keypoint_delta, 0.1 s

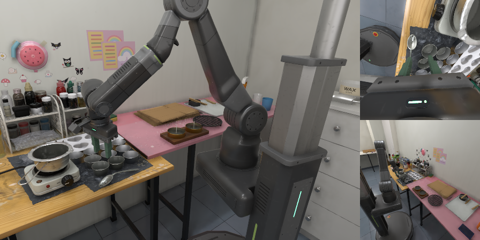R -251 406 717, -4 98 20, -88 -13 45, 43. Base. Camera 1292, 2 36 93, 100 -5 0

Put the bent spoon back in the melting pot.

R541512545486502454495507469
